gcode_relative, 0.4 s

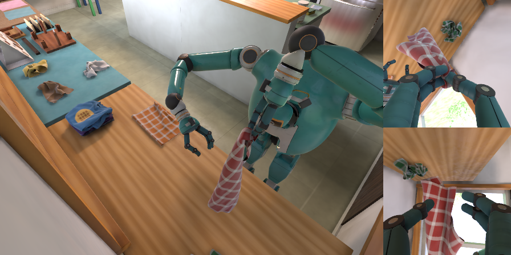R 451 -118 1011, 10 87 -48, -99 8 -8, 46, tips 0 -31 144, 12 33 146, -12 32 145. L 477 81 1308, 48 -1 -88, 76 50 41, 0, tips 0 5 141, 12 -7 144, -12 -9 145. Base. Camera 868 252 1761, -46 -49 -74, -72 69 0

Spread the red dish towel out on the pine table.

T1 G91 G1 X4.5 Y11.7 Z-6.5 A12.1 B2.6 C0.4 S49.9
T1 M100 (thumb) 0.0 -3.5 1.3
T1 M100 (index) 0.0 0.8 1.1
T1 M100 (middle) 0.0 0.9 1.2
T2 G91 G1 X0.1 Y0.2 Z11.1 A-3.9 B-0.9 C7.2 S0.0
